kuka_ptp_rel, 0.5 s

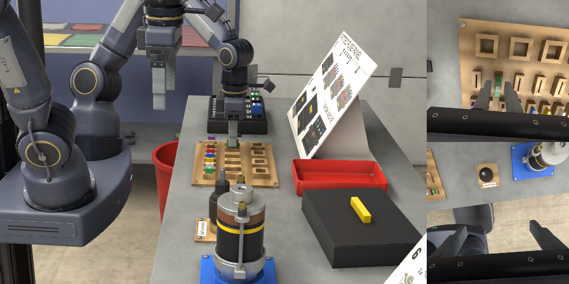R joints -8 -8 -6 88 -21 99 -1, 325 -329 291, 0 0 -100, 0 -100 0, 110. L joints -14 30 6 104 -27 56 40, 433 104 43, 0 0 -100, 5 -100 0, 22. Torso joints 451. Base. Camera 477 -1353 596, -6 93 -36, 100 7 2

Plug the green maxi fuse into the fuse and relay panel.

L: PTP_REL {A1 0.00, A2 0.00, A3 -0.03, A4 0.14, A5 -0.03, A6 -0.14, A7 0.05}
L: GRIP(0.0)
